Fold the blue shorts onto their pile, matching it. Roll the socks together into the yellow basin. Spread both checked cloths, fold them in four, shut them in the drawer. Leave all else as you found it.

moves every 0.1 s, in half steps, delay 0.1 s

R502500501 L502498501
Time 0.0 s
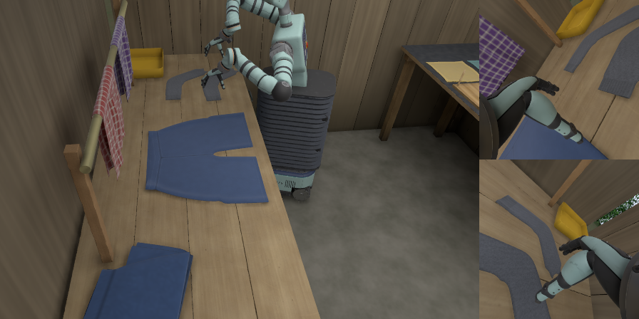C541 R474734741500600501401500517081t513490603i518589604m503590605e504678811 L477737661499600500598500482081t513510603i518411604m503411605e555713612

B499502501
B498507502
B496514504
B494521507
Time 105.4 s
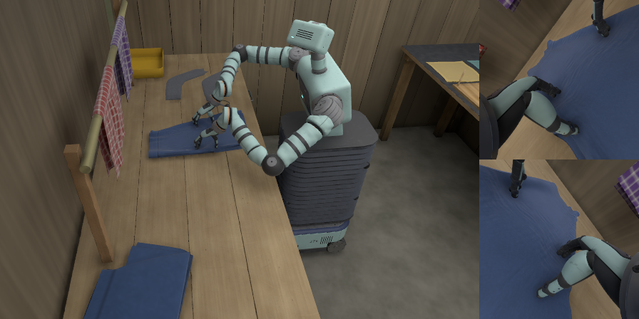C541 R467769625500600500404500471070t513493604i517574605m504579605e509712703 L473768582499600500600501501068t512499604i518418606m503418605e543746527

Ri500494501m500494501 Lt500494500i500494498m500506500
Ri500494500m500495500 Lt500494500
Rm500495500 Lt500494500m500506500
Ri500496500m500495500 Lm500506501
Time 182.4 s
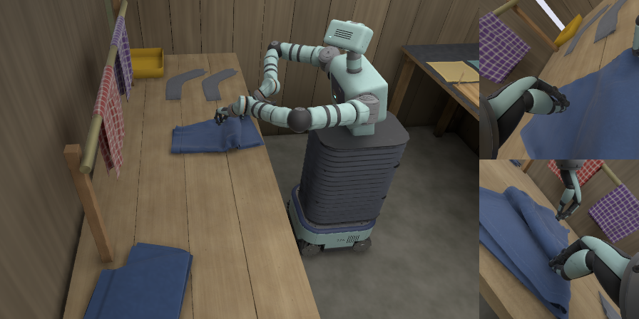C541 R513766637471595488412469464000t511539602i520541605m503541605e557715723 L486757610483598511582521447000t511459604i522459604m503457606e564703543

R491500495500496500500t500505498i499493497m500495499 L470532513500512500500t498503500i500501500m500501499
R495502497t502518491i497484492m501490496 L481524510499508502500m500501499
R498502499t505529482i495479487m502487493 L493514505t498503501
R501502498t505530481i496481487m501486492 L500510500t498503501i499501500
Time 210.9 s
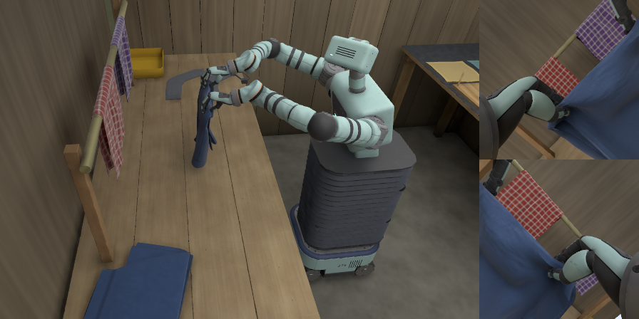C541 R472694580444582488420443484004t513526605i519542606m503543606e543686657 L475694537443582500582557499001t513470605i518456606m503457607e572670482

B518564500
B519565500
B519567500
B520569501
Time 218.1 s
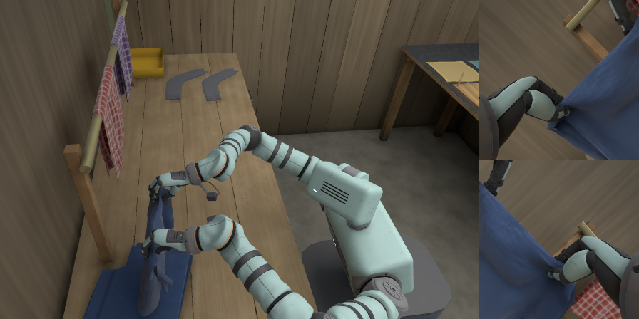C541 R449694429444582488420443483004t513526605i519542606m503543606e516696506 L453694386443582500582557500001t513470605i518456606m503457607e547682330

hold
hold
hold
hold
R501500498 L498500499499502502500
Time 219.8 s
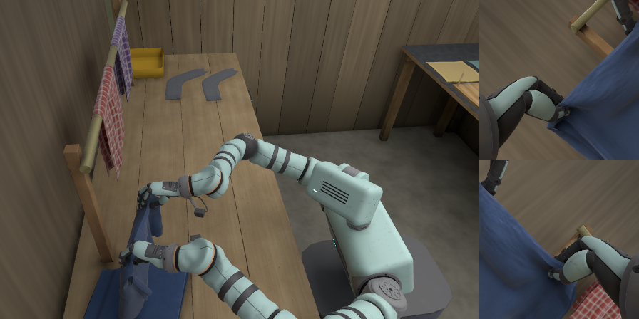C541 R441695423433574494427432494004t513526605i519542606m503543606e512699495 L440695379433574509573567490001t514470605i518455606m503457607e544690327

R490500490501506507500 L482500488501506507500
R491500491499506506500 L485498490501504507500
R496500495500504504500 L490498492502502505500
L496498498501502503500
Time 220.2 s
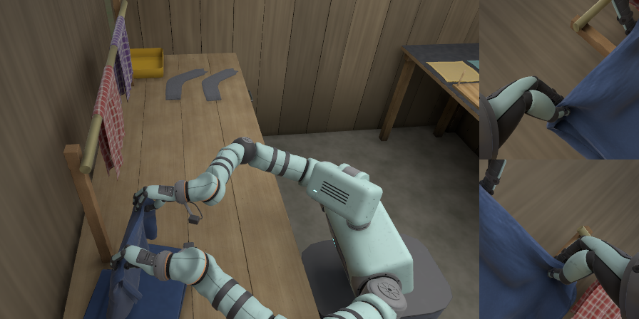C541 R438695421430571497429430496004t512526605i519542606m503544606e511700492 L436695377431571512570570489001t514470605i518455606m503457607e543692327

R502498501499500502500
hold
hold
hold
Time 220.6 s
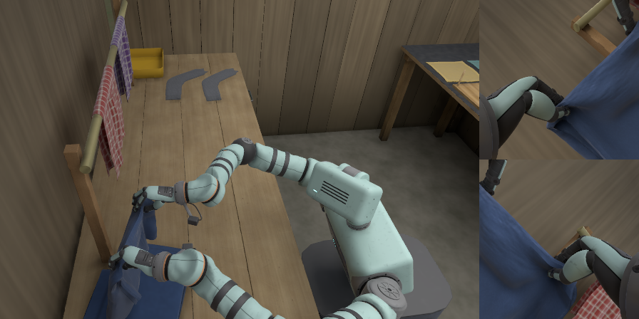C541 R438695421429571497429429497004t512526605i519542606m503544606e511700491 L435695377430571512570571488001t514470605i518455606m503457607e543692327

hold
hold
hold
hold
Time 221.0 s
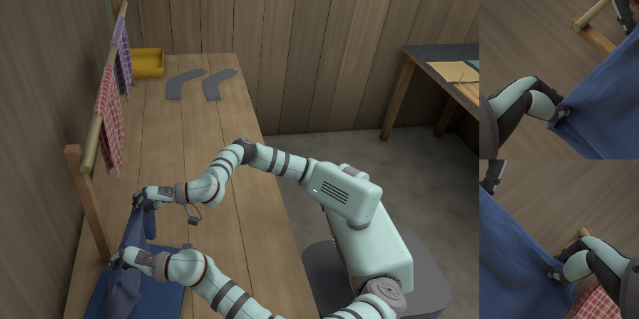C541 R438695421429571497429429497004t512526605i519542606m503544606e511700491 L435695377430571512570571488001t514470605i518455606m503457607e543692327

hold
hold
hold
hold
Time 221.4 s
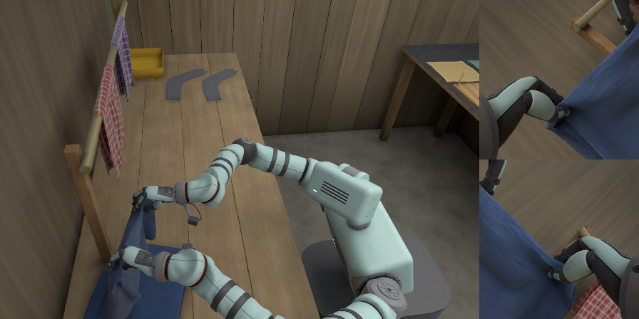C541 R438695421429571497429429497004t512526605i519542606m503544606e511700492 L435695377430571512570571488001t514470605i518455606m503457607e543692327

hold
hold
hold
hold
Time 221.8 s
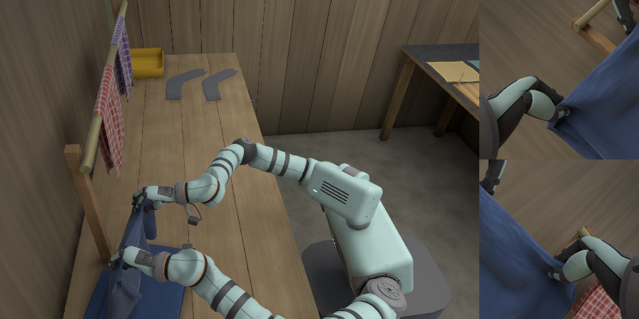C541 R438695421429571497429429497004t512526605i519542606m503544606e511700492 L435695377430571512570571488001t514470605i518455606m503457607e543692327

hold
hold
hold
hold
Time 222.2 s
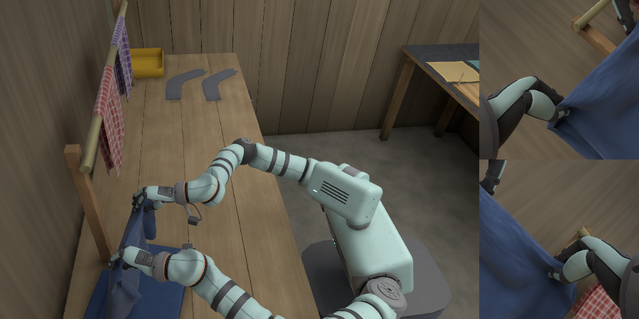C541 R438695421429571497429429497004t512526605i519542606m503544606e511700492 L435695377430571512570571488001t514470605i518455606m503457607e543692327

hold
R457498504 L457498504
R412498506 L412500506500500500500
R404502509 L404504509
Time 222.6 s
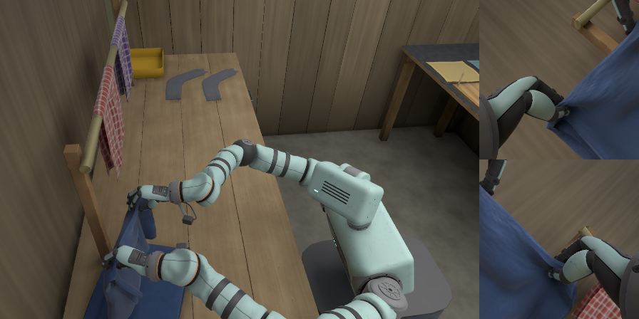C541 R429695421430571497429430497004t512526605i519542606m503544606e511701487 L426695378431571512570570488001t514470605i518455606m503457607e537693335

R418500507 L418498507
R436506504 L436502504
R467544502 L465544501
R492582502e488538514 L491584500e494526490
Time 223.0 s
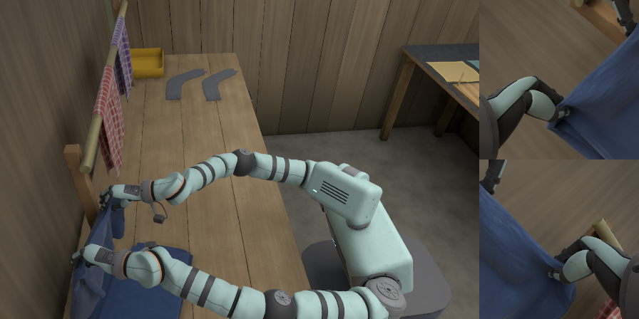C541 R415700422430571497429430497004t512526605i519542606m503544606e510704479 L412700378431571512570570488001t514470605i518455606m503457607e528700352

R504582500e488536521 L505582498
R511558501e491528516 L512558500
R511526501 L511526501
L509506500
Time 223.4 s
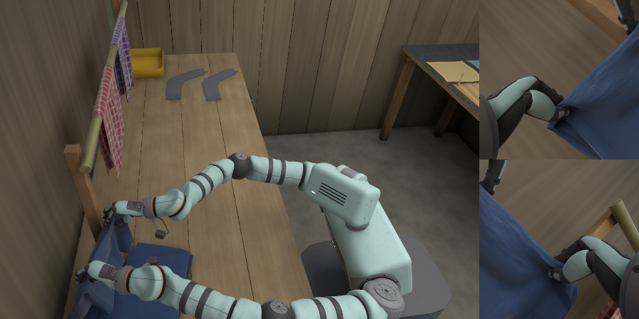C541 R415713422429571497429429497004t512526605i519542606m503544606e508710484 L412713378431571512570570488001t514470605i518455606m503457607e529703346

hold
hold
hold
hold
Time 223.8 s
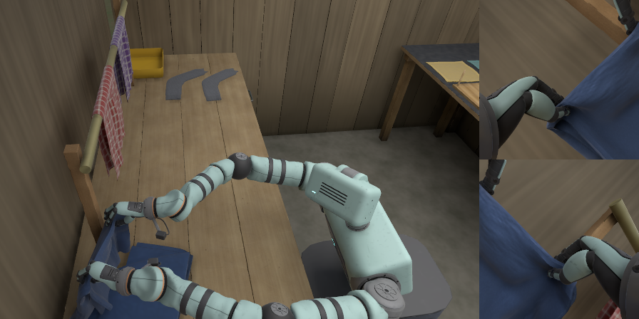C541 R415714422429571497429429497004t512526605i519542606m503544606e508710484 L412713378431571512570570488001t514470605i518455606m503457607e529703346

L506498501
hold
hold
hold
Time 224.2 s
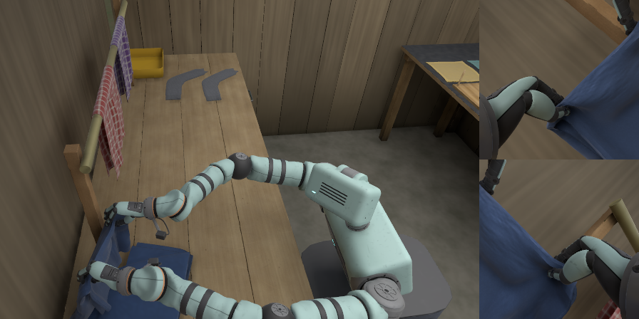C541 R415713422429571497429429497004t512526605i519542606m503544606e508710484 L413713378431571512570570488001t514470605i518455606m503457607e529703346

hold
hold
hold
hold
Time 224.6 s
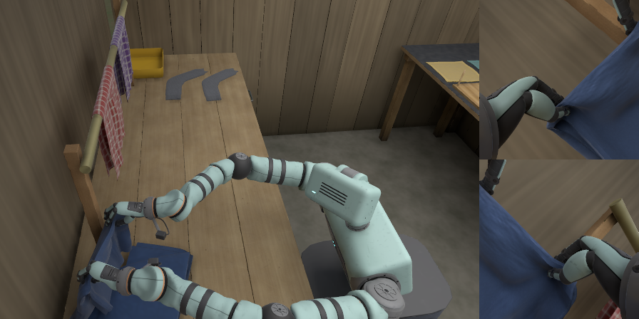C541 R415713422429571497429429497004t512526605i519542606m503544606e508710484 L413713378431571512570570488001t514470605i518455606m503457607e529703346

hold
hold
hold
hold
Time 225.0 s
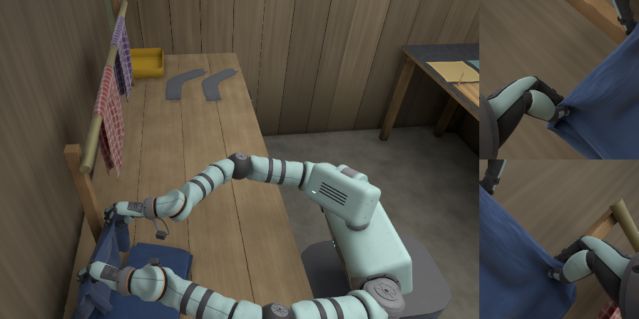C541 R415713422429571497429429497004t512526605i519542606m503544606e508710484 L413713378431571512570570488001t514470605i518455606m503457607e529703346

hold
hold
hold
hold
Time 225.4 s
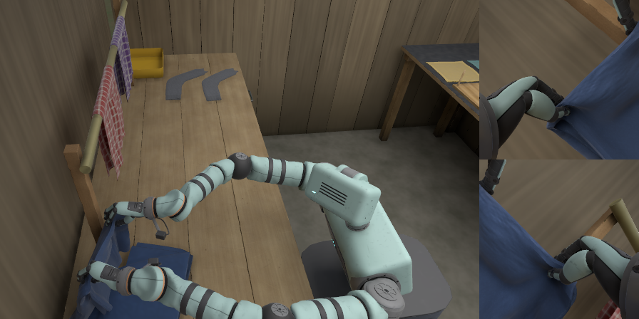C541 R415713422429571497429429497004t512526605i519542606m503544606e508710484 L413713378431571512570570488001t514470605i518455606m503457607e529703346

hold
hold
hold
hold
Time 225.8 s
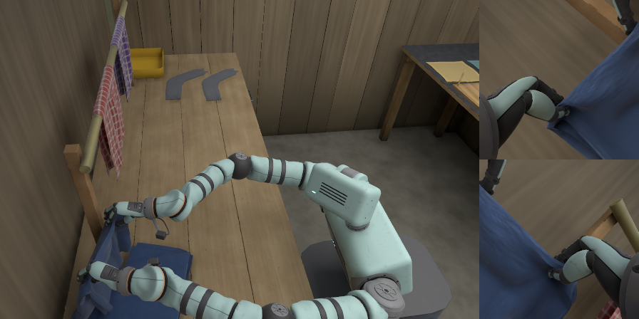C541 R415713422429571497429429497004t512526605i519542606m503544606e508710484 L413713378431571512570570488001t514470605i518455606m503457607e529703346

hold
hold
hold
hold
hold
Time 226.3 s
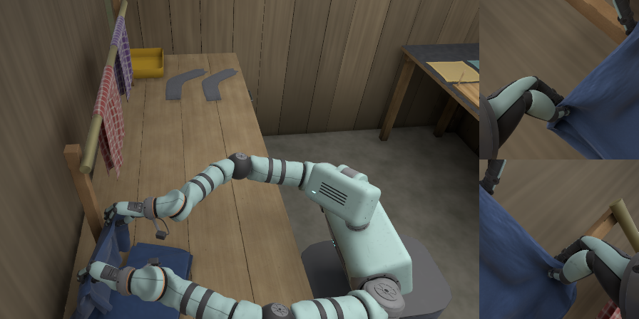C541 R415713422429571497429429497004t512526605i519542606m503544606e508710484 L413713378431571512570570488001t514470605i518455606m503457607e529703346

hold
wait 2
R504504502 L505506503
R504514502 L505514503
R504524502 L504524500
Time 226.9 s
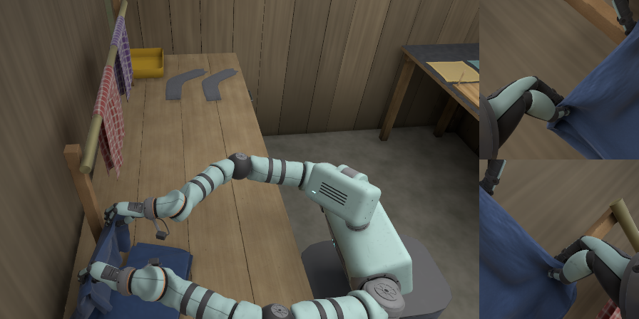C541 R415715422429571497429429497004t512526605i519542606m503544606e508711484 L413715379431571512570570488001t514470605i518455606m503457607e529704345

R505528503 L504530500
R506526501 L506528501
R508524502 L509524500
R511522501 L511522501
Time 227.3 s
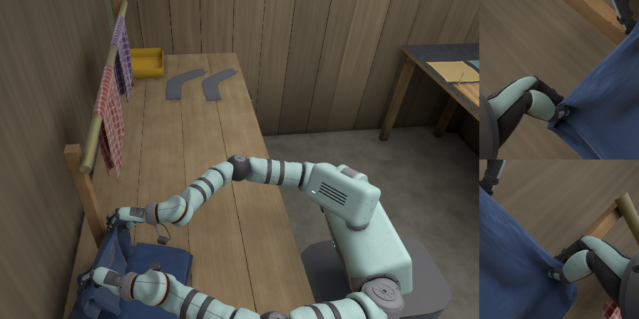C541 R416721423429571497429429497004t512526605i519542606m503544606e508714486 L413721379431571512570570488001t514470605i518455606m503457607e529709343

R512518502 L512520502
R517514502501500498500 L520514502
R524510502 L525510500500500500500
R531508501 L530510500499500497500
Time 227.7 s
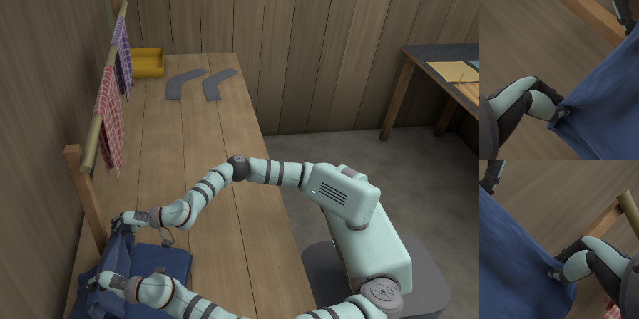C541 R419725423430571497429430496004t512526605i519542606m503544606e508716488 L417725379431571512570570488001t514470605i518455606m503457607e530712338

R533510502499500497500e501500514 L532510500
R531510501 L533508502
R530508500 L530508500499500497500
R528510499501500498500 L528510499
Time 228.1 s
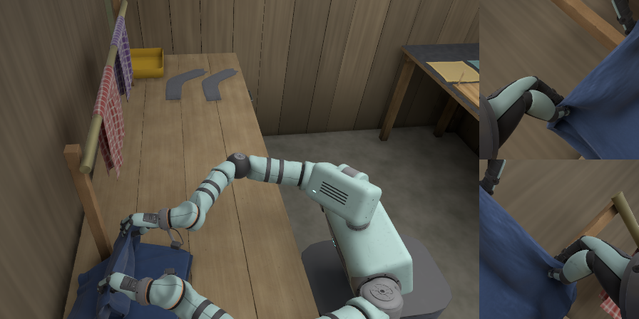C541 R426727423431572497428431496004t512526605i519542606m503544606e508717492 L423727379432572511571569488001t514470605i518455606m503457607e533713332

R527508501500500496500 L530510500499500497500
R529508502 L530508499499500497500
R530506500 L530506500
R523504499501500498500 L522504501499500497500e509494489
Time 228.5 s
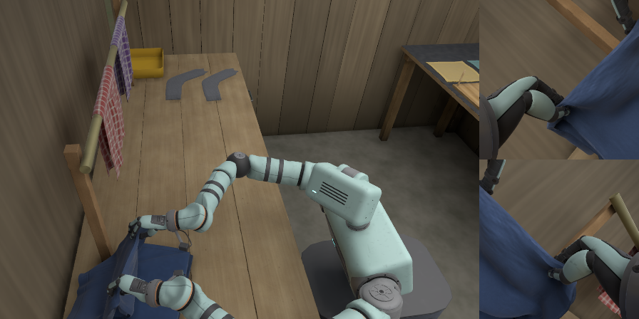C541 R432729423432573497427432496004t512526605i519542606m503544606e508718494 L429729379433574511572568488001t514470605i518455606m503457607e535714327

R516504500 L516504500e507492492
R511502501
L504500500
hold
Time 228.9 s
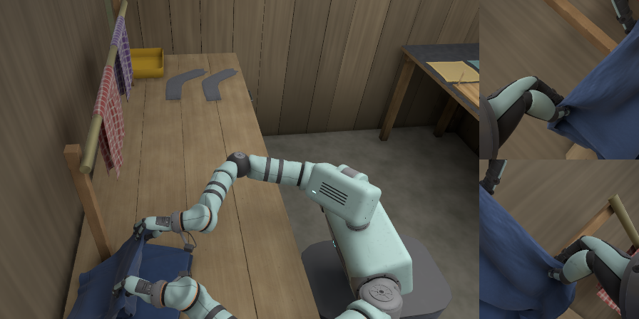C541 R434730423433574497426433496004t512526605i519542605m503544606e508718495 L431730379434574511573567487001t514470605i518455606m503457607e536713326

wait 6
R509500500 L509500500
R515504502 L516504500
R522510501501502498500e502500505 L522510501500500500500
R527514501 L527514501
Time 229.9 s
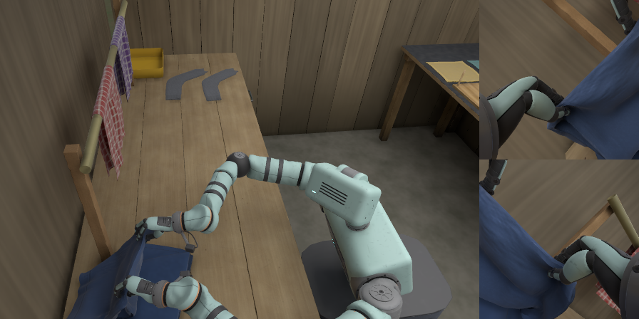C541 R436731423433574497426433496004t512526605i519542605m503544606e508719496 L433731379434574511573567487001t514470605i518455606m503457607e538714324

R530514500500500500500 L528514499
R530516500 L528516499501500498500
R527516501 L528516499
R527516501499500497500 L528516499498500499500
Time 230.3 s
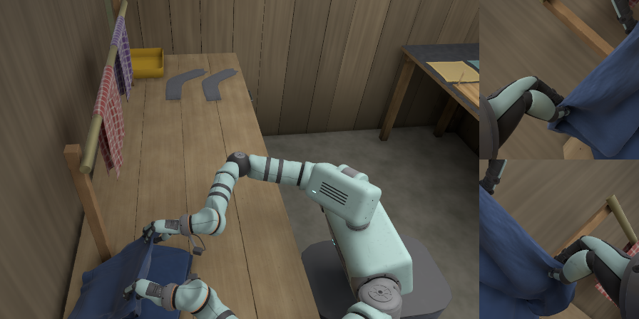C541 R441734423433575497426433496004t512526605i519542605m503544606e509721498 L439734379435575511574566488001t514470605i518455606m503457607e540716320

R527518501 L527518501
R525518500 L525518500
R525518500 L525520500501500498500
R525518500e501506503 L525518500
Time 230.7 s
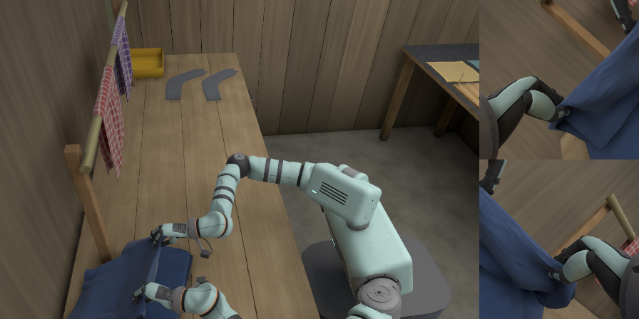C541 R447739423434575497425434497004t512526605i519542605m503544606e509724499 L444739379435575511574566487001t514470605i518455606m503457607e542719317

R525520500501500498500 L525520500
R524520502 L523520499498500499500
R522522501 L522522501
R522522501 L522522501
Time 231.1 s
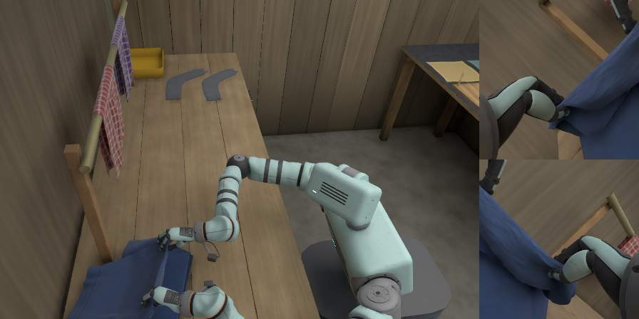C541 R451743423435576497424435496004t512526605i519542605m503544606e509726500 L449743379436576511575565487001t514470605i518455606m503457607e544721315

R522522501501500498500 L521522500501500498500e507504492
R522524501 L521522500
R520524502 L521524500498500499500
R518524501e501512498 L521526500
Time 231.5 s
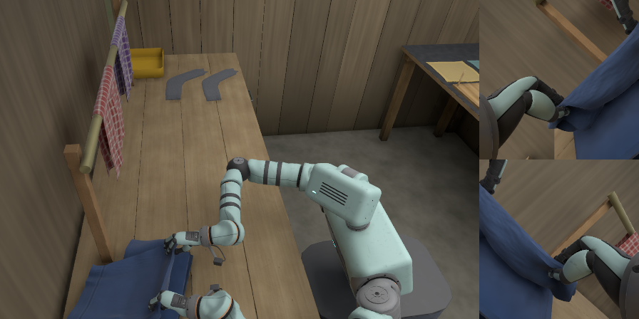C541 R456749423436577497424436496004t512526605i519542605m503544606e509730500 L453749379436576511575565488001t514470605i518455606m503457607e546723313

R518526501e501512498 L518526501
R518524501e501514498 L516524500
R515520502 L513520501
R511514501 L511514501
